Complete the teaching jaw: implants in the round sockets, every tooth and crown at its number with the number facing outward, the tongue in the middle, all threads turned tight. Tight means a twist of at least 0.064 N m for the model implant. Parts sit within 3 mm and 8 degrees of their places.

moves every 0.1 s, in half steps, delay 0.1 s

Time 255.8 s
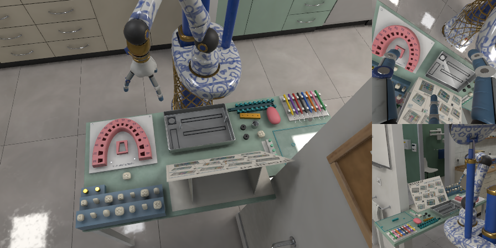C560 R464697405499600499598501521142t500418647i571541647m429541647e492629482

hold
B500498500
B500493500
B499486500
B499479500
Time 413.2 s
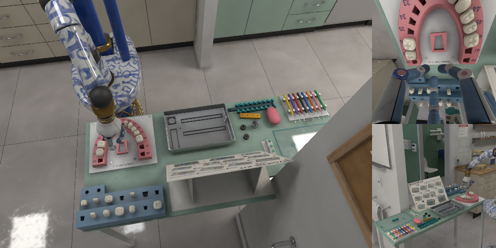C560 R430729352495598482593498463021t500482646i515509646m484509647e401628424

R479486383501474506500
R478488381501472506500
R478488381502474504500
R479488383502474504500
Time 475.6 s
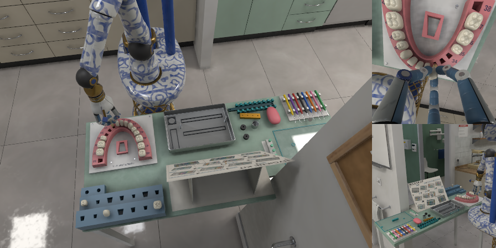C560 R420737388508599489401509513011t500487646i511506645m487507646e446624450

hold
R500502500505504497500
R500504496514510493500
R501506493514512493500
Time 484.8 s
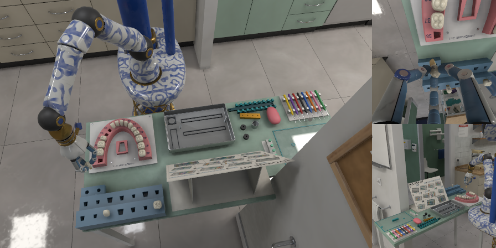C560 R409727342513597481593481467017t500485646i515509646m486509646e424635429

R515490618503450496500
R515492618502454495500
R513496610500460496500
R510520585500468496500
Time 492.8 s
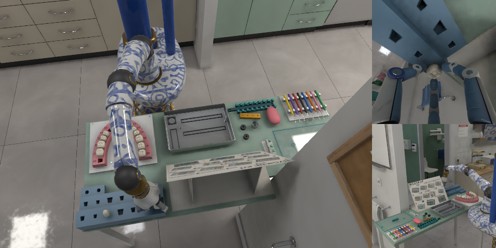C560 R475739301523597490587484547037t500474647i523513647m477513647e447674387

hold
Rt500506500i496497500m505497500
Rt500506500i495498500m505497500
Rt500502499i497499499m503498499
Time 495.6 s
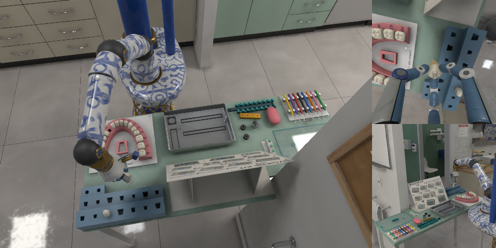C560 R444724325516599507468511406024t500480646i518510646m483510646e443652401

R458500532522596513500
R459500530522594513500
R459502530523596515500
R456502533522596516500
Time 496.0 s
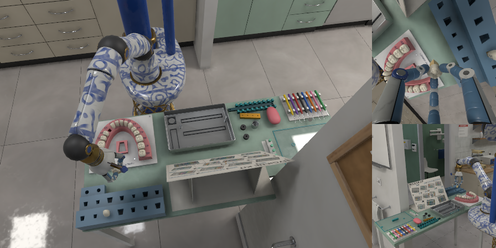C560 R434724332513598512412517456024t500480646i518510646m483510646e444650402

R457500535521596519500
R456500536519596520500
R453500535519596520500
R450502539520596521500
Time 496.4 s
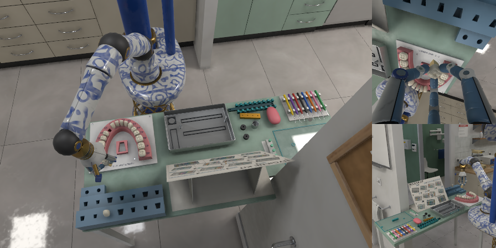C560 R424725340511598517404506529024t500480646i518510646m483510646e445649404

R447504541519596524500
R453518535516588523500
R466536526513574520500
R480550514510552515500
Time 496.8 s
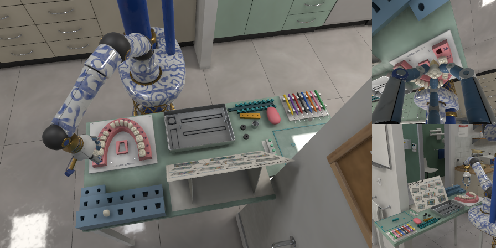C560 R413729347508597522444486582024t500480646i518510646m483510646e446649403

R494552505506524508500
R500540500
R501524502
R500510500
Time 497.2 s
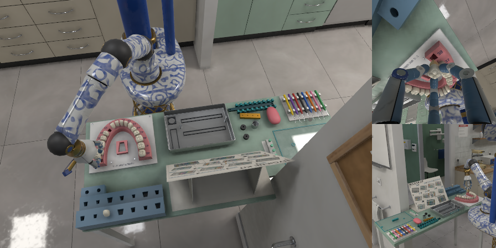C560 R413738348507597524453482587024t500480646i518510646m483510646e446653400

hold
hold
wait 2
R500502500496500502500
R500506500497502504500
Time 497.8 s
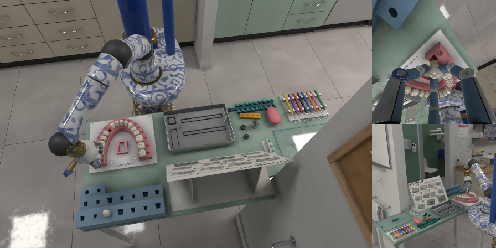C560 R413738348507597524453482587024t500480646i518510646m483510646e447652400

R500508500499502503500e496498502
R500510500
R500510500
R500510500
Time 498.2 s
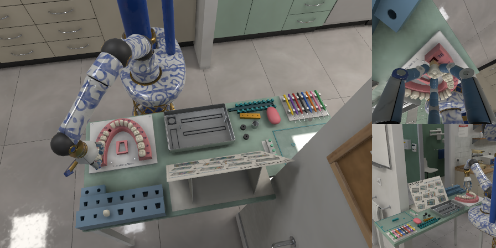C560 R412740348506597522454483587024t500480646i518510646m483510646e446652400

R500510500
R500510500
R500512500
R500512500
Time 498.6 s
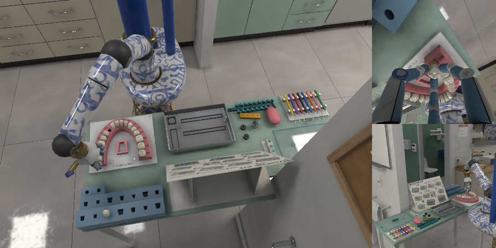C560 R413743348506597523454483587024t500481646i518510646m483510646e446653400

R502510499
R503510501
R501510502
R500512500
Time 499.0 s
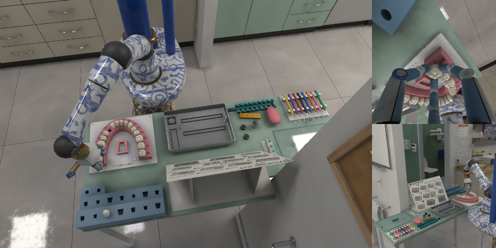C560 R413745348506597522454483587024t500481646i518510646m483510646e446654399

R502510499
R502506499
hold
hold
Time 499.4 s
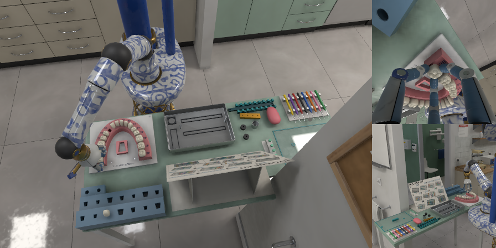C560 R413747348506597523454483587024t500481646i518511646m483510646e446654399

Rt500508497i489494495m509494496
Rt500503499i496498499m503498499
Rt500499500i501500500m499500500
Rt500499500i501500500m499500500
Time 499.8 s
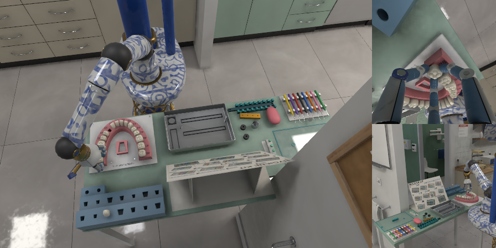C560 R413747348506597522454483587028t500479647i520512647m481511647e446654399

Rt500498500i502501500m499501500
Rt500497500i502501500m499501500
Ri502501500m498501500
Ri502501500
Ri502501500
hold
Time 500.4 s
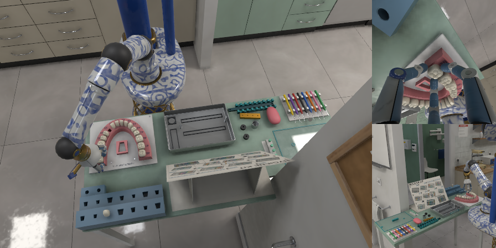C560 R413747348506597522454483587032t500476647i521513646m479512647e446654399

R498498501
R498484501i502500500
R500466500500498500500t500499500i500499500
R504444494496488500500
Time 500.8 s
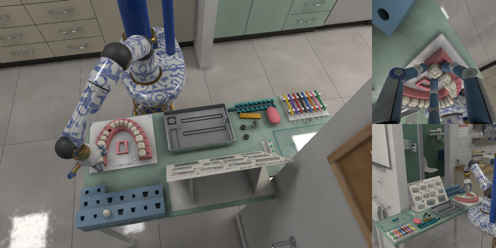C560 R413745348506597522454483587034t500476647i523513646m479512647e446653400

R509432482490470498500
R518440448484442499500i499500500
R530454413481416503500
R535468401481404507500
